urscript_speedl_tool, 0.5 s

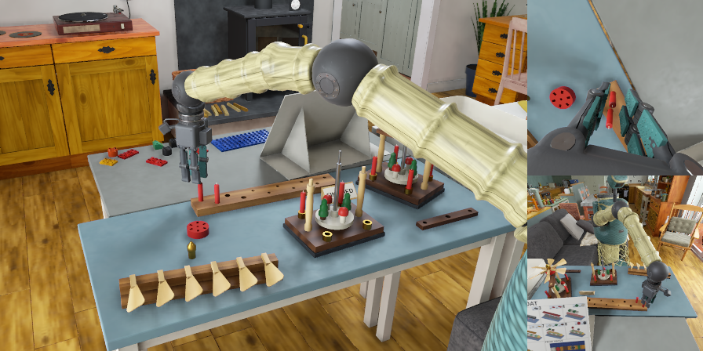R -175 603 1208, 0 100 0, 35 0 94, 28. Base. Camera 705, 1 45 89, 100 -1 0

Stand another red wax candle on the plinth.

speedl(in_tool([0.000, 0.001, 0.058, 0.00, 0.00, 0.00]), a=5)
rq_move(192)
set_base([0.000, 0.000, 0.000])
